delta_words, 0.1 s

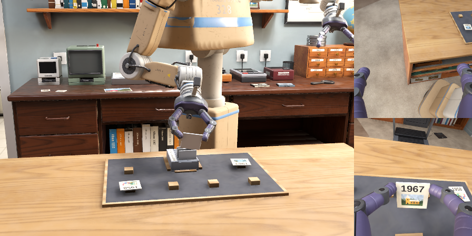R 39 292 966, 0 48 -88, -99 -13 -7, 46, tips 0 -32 146, 0 31 146. L 579 104 1445, -7 68 -73, -100 -10 0, 126, tips 0 75 146, 0 -74 147. Base. Camera 1256, 0 25 97, 100 0 0

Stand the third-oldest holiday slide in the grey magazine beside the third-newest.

R left 1 up 15 away 52 tipnear 10 ccw 3 tipright 6 close 15t500505499i500493499 L right 0 tipaway 0 B500500500
